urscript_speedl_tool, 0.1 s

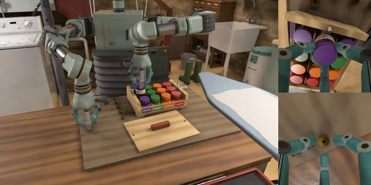R -209 497 666, 0 100 0, -67 0 -74, 38, tips 0 -27 146, 23 13 146, -24 14 146. L 4 416 860, 0 100 0, -89 0 45, 39, tips 0 29 146, 24 -13 146, -22 -12 145. Base. Camera 549, 0 47 88, 100 1 0

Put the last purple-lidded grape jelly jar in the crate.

speedl(in_tool([0.000, 0.000, 0.000, 0.00, 0.00, 0.00]), a=5) # right
rq_move(195) # right
set_thumb([0.000, 0.000, 0.000]) # right
set_index([-0.019, -0.016, -0.010]) # right
set_middle([0.010, -0.006, -0.010]) # right
speedl(in_tool([-0.002, 0.000, 0.062, 0.00, 0.00, 0.00]), a=5) # left
rq_move(212) # left
set_thumb([0.000, 0.000, 0.000]) # left
set_index([0.000, 0.000, 0.000]) # left
set_middle([0.000, 0.000, 0.000]) # left
set_base([0.000, 0.000, 0.00])
